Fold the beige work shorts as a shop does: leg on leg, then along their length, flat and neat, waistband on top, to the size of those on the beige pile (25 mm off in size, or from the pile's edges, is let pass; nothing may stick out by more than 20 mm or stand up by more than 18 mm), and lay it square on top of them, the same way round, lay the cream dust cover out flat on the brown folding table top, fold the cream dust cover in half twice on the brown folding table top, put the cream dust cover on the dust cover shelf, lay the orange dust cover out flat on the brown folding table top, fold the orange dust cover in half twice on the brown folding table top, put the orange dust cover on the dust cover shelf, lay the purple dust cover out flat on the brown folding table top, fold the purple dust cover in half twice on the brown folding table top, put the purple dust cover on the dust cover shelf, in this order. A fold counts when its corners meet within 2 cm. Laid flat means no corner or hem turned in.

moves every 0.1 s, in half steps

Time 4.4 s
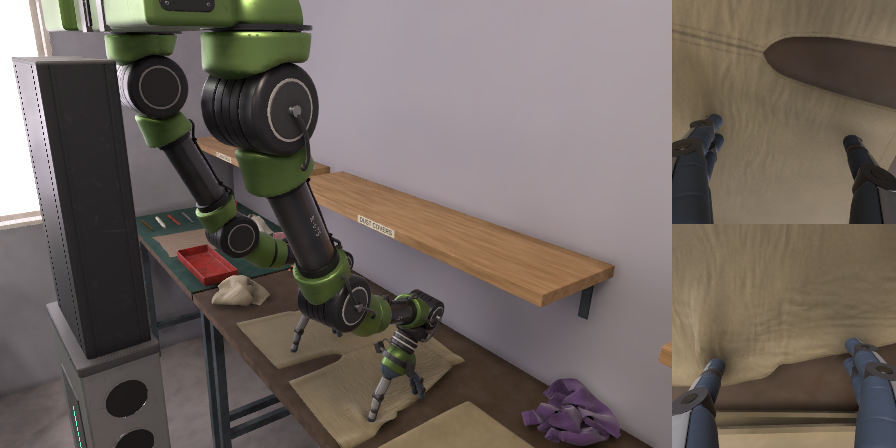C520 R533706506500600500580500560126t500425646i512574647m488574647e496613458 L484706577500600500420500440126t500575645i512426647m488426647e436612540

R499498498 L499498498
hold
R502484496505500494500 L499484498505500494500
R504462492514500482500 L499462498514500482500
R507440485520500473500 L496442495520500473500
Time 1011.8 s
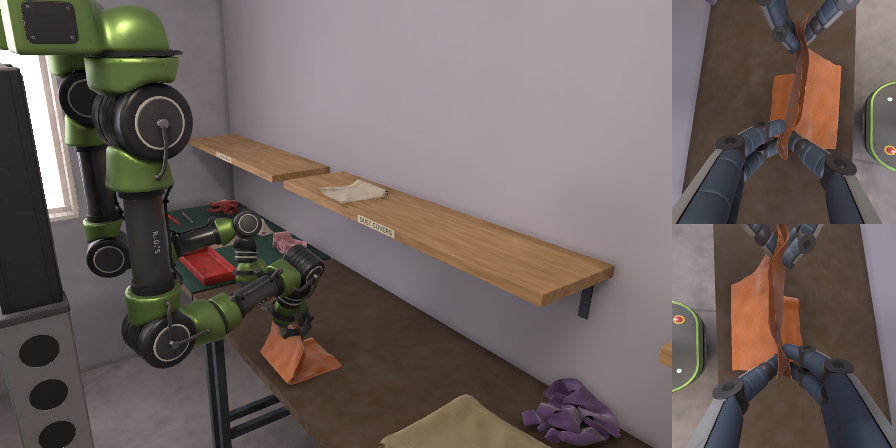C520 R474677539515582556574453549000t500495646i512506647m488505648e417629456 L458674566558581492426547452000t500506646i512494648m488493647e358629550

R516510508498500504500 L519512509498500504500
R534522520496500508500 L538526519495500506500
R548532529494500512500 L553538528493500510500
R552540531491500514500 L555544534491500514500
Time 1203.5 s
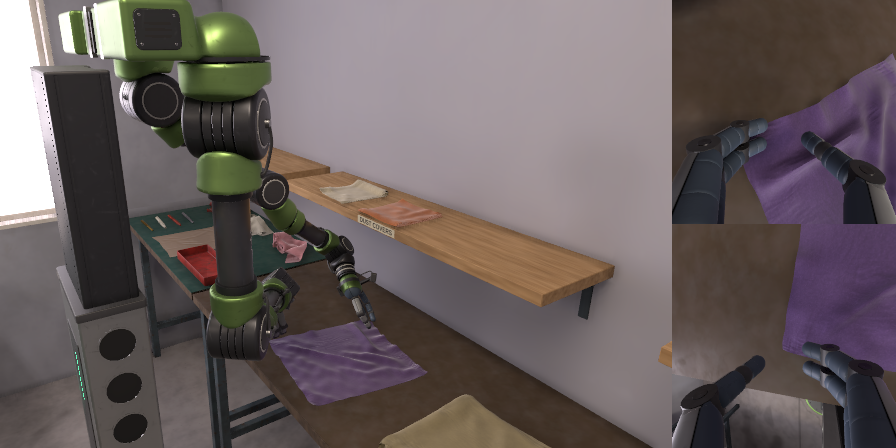C520 R452696578498593537557531424041t500471646i512528647m488528647e453631460 L522705600544587476486480403036t500528645i512474647m488474647e449600596

Lm500493501
hold
hold
R503494488496502498500t500493500i500507500m500508500 L498500497502498499500t500508500i500491500m500483500e462550471
R511488477494504495500 L495492494506496498500t500509500m500480500
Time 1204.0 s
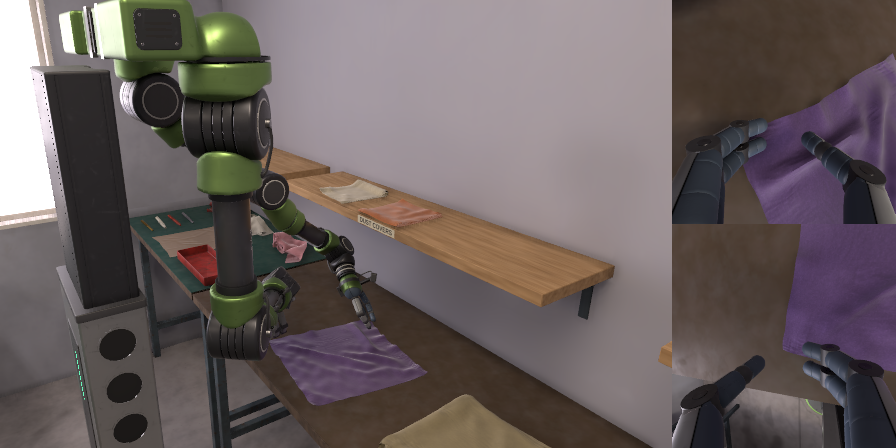C520 R452696578499593536557531424043t500469646i512529647m488529647e452631460 L522706600544587476486480403039t500529645i512472647m488473646e448602595

R517482465490506493500t500494500 L491484491509494496500i500492500m500479500
R521480460489508491500 L485476486511492495500m500481501
R522478459487508492500 L486472488511492495500
R524480458486508491500i500501500 L488470487512492496500m500506500
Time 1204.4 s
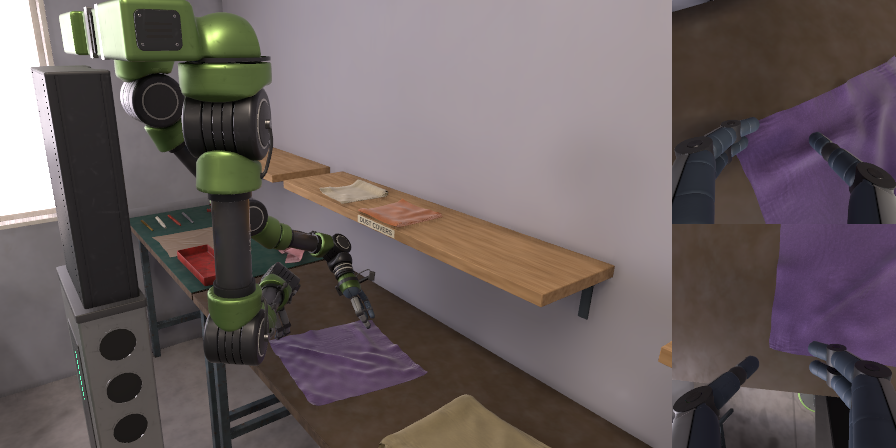C520 R455693572503595531555524420054t500464646i512535647m488535647e452631456 L521703600546587482490485402061t500536645i512465647m488452647e434617584

R524478458486508491500 L491472487514492495500m500511500
R524478455486508491500 L491474487514492495500m500511500
R524480455489508491500 L496474478510484497500
R524482455490508493500 L504476465507476503500m500503500
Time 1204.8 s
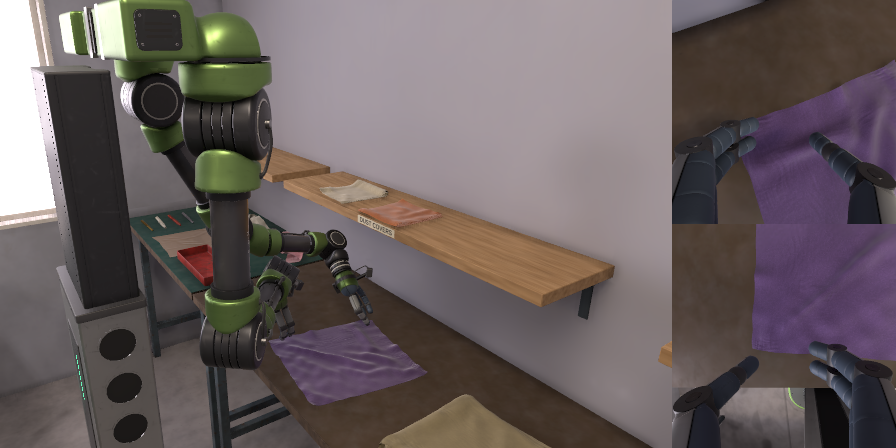C520 R459690565509597524553516416055t500464646i512535647m488535647e451631452 L520699598548587490494492400055t500536645i512465647m488463647e425623577

R523486454489510495500 L509478451505468506500
R522488455489510495500 L513478443504464509500
R522490455489510495500 L515478442503462510500
R523490454489508495500 L517478441503462510500
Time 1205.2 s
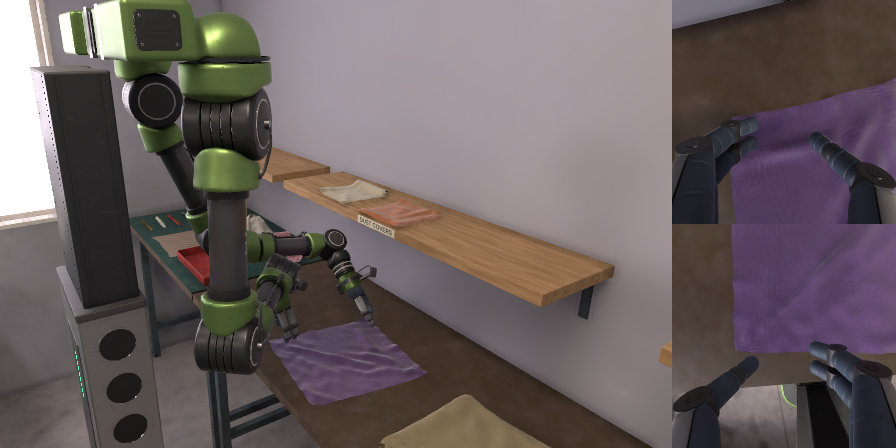C520 R463688558512598518549509413055t500464646i512535647m488535647e450630448 L522696590545589501513495401055t500536645i512465647m488464647e420626569

R523490456489508495500 L518478443503462510500
R522490455489508495500 L517478441503462510500
R522490455489510495500 L518478443503462510500
R522490455491510494500 L517478441503464510500
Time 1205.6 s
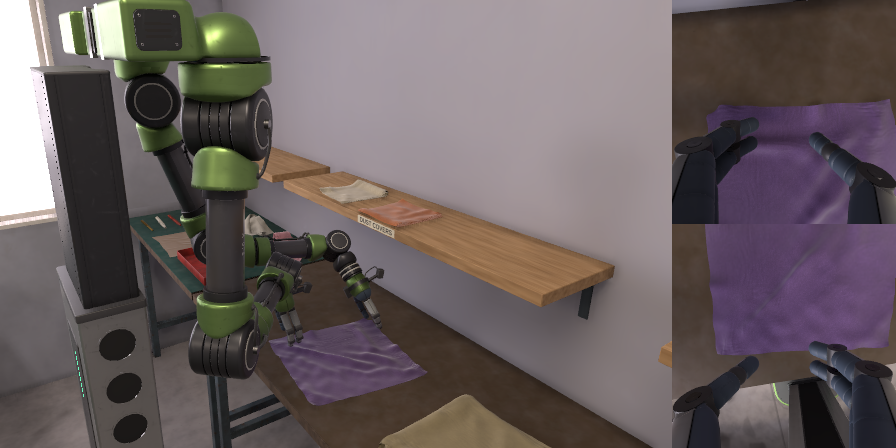C520 R467686551515598512545504411055t500464646i512535647m488535647e449629444 L525693582538592511533498406055t500536645i512465647m488464647e417628564

R517492465 L513482453502470506500
R511496477496504498500 L509488471
hold
hold
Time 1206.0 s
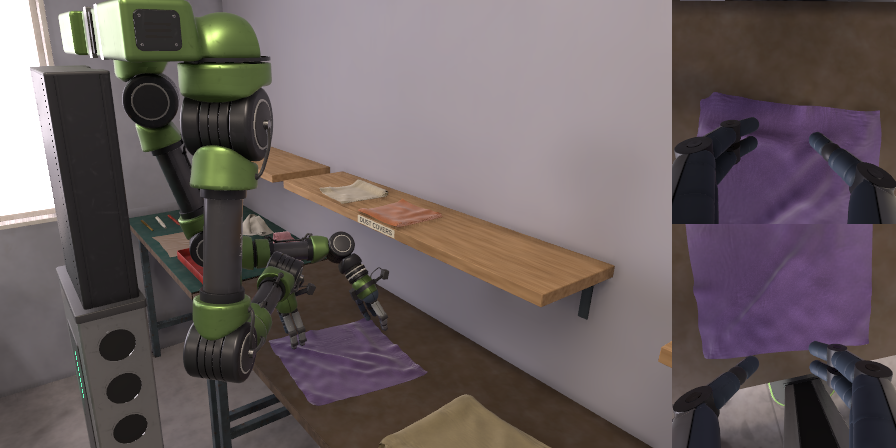C520 R469685547517598508542501409055t500464646i512535647m488535647e448629442 L527691576533593517545500411055t500536645i512465647m488464647e417628562

hold
hold
L499508533496500495500
L500518564493500487500
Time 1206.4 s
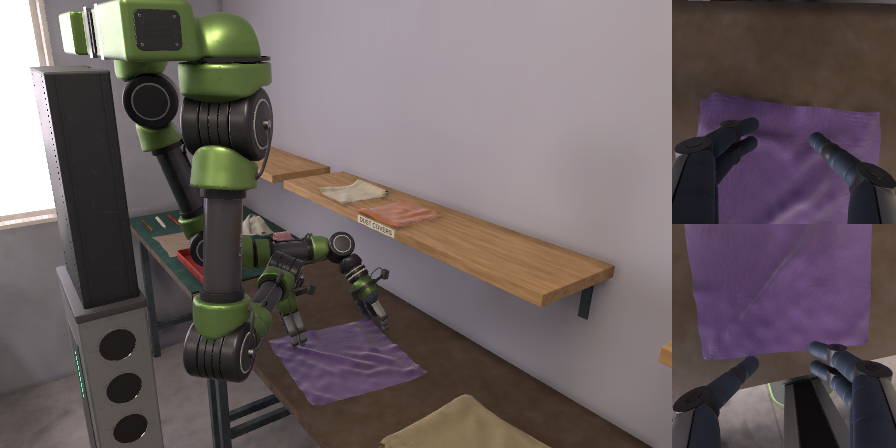C520 R470685547517598508542500409055t500464646i512535647m488535647e448629442 L527691577534593516545499411055t500536645i512465647m488464647e417628562

L501526593490500483500
L502530605488498479500
L502532612486498478500
L501532608488498479500
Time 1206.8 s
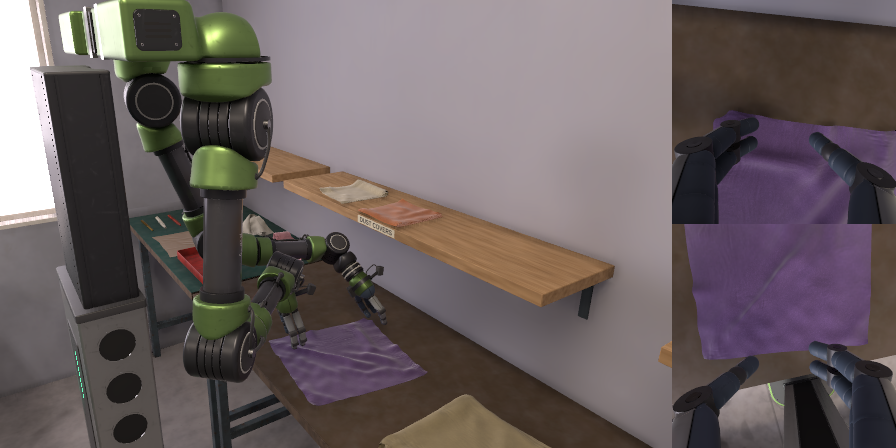C520 R470685547517598508542500409055t500464646i512535647m488535647e448629442 L528696592542590511545489411055t500536645i512465647m488464647e419627568

L502528580491498484500
L498528548
L496528522
L497528512
